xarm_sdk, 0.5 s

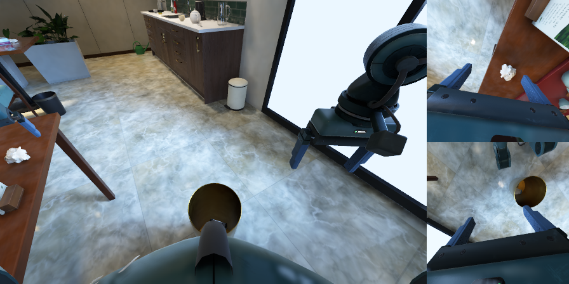R 328 -233 915, -1 -1 -100, 8 100 -1, 106. L 456 604 862, 23 18 -96, -63 78 0, 109. Base. Head 0 43. Camera 112 0 1178, 73 0 -68, 0 -100 0
right.set_servo_cartesian([327.7, -232.5, 914.8, -179.5, -0.6, 175.4])
right.set_gripper_position(820)
left.set_servo_cartesian([456.1, 604.4, 862.4, -179.8, 17.2, -140.8])
left.set_gripper_position(844)
base.move(0.0, 0.0, 0.0)
head.move(0.1, 42.9)

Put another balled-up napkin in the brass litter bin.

right.set_servo_cartesian([327.6, -232.8, 914.8, -179.5, -0.6, 175.5])
left.set_servo_cartesian([478.0, 669.0, 834.8, -180.3, 20.4, -136.1])
base.move(-0.1, -0.2, 0.0)
head.move(-0.1, 42.8)
